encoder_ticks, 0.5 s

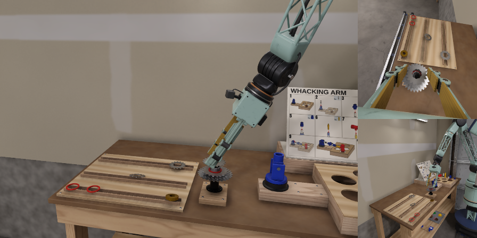R joints -45 26 129 85 21 54, 425 572 142, 0 51 -86, 100 1 1, 73. Torso joints 37. Base. Camera -468 508 519, 94 19 -27, 20 -98 1
1532,2342,3520,3017,2287,2664,73,37,0,0,2048

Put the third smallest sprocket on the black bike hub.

1533,2356,3523,3037,2285,2636,63,37,0,0,2048
